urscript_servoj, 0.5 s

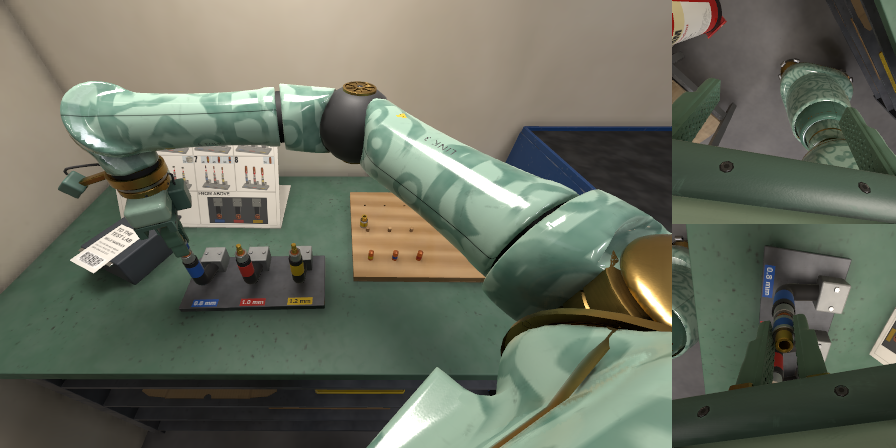R joints 102 13 -89 73 128 -112 24, 563 -51 167, 0 0 -100, 95 -30 0, 19. L joints 144 65 -109 123 158 -121 98, 383 290 298, 0 0 -100, 0 -100 0, 110. Torso joints 275. Base. Head -40 44. Camera 155 -53 514, 55 -46 -69, -64 -77 0
servoj([1.7851, 0.2342, -1.5561, 1.2806, 2.2374, -1.9596, 0.4216]) # right
rq_move(212) # right
servoj([2.5089, 1.1311, -1.9080, 2.1396, 2.7499, -2.1110, 1.7106]) # left
rq_move(0) # left
set_torso([0.275])
set_base([0.000, 0.000, 0.0000])
set_head([-0.6979, 0.7662])

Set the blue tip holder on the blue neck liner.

servoj([1.8048, 0.2366, -1.6056, 1.2843, 2.2359, -1.8982, 0.6541]) # right
rq_move(255) # right
servoj([2.5074, 1.1305, -1.9080, 2.1378, 2.7490, -2.1106, 1.7091]) # left
